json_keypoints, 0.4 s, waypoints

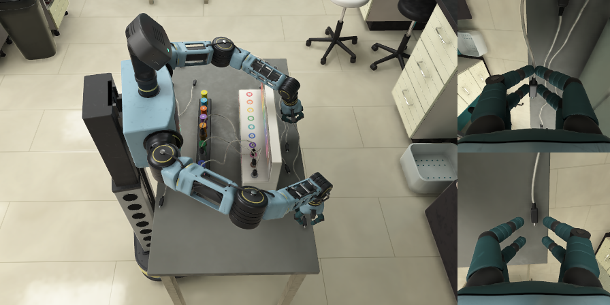R 540 -333 63, -1 -4 -100, 97 -25 0, 28, tips 18 -22 131, 19 22 131, -19 22 131, -19 -21 131. L 623 132 82, 24 10 -97, -96 17 -22, 0, tips 18 9 128, 19 -6 128, -19 -13 131, -19 11 130. Base. Camera 144 -851 1306, 11 57 -82, 98 -19 0
{"right": {"points": [541.5, -328.1, 182.9, 516.8, -326.7, 63.0, 562.9, -338.5, 62.9], "thumb": [18.3, -22.1, 131.1], "index": [18.6, 21.6, 131.2], "middle": [-18.6, 21.6, 131.0], "ring": [-18.6, -21.4, 130.8]}, "left": {"points": [594.1, 120.0, 198.3, 613.5, 133.9, 80.2, 632.7, 130.5, 84.7], "thumb": [17.7, 8.6, 127.8], "index": [18.6, -6.5, 127.7], "middle": [-18.6, -13.0, 130.5], "ring": [-18.6, 11.1, 130.3]}, "base": [0.0, 0.0, 0.000]}

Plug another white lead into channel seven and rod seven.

{"right": {"points": [549.4, -296.4, 133.1, 525.2, -296.0, 13.2, 571.7, -306.6, 13.2], "thumb": [18.3, -22.2, 131.1], "middle": [-18.6, 21.6, 130.9], "ring": [-18.6, -21.6, 130.7]}, "left": {"points": [594.2, 120.2, 198.2, 613.5, 134.1, 80.2, 632.7, 130.8, 84.6], "thumb": [18.3, -11.7, 115.7], "index": [18.6, 23.1, 105.5], "middle": [-18.6, 26.3, 101.9], "ring": [-18.6, -27.6, 101.6]}, "base": [0.0, -0.1, 0.000]}
